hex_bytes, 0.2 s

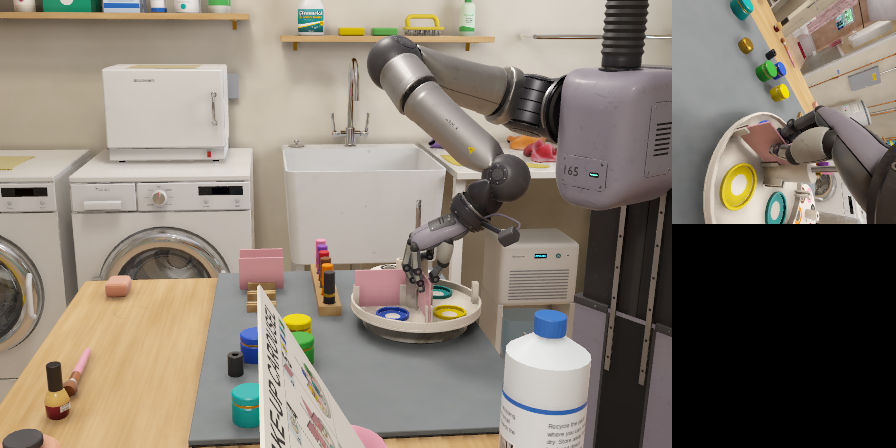R 138 383 1093, -7 98 20, -100 -7 -1, 0, tips 12 34 105, 21 45 106, 5 46 105, -9 36 48. Base. Camera 486, 0 26 97, 100 -1 0

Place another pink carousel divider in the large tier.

7F38057A6800800800FFF800800800800800800800800800800800800800800800
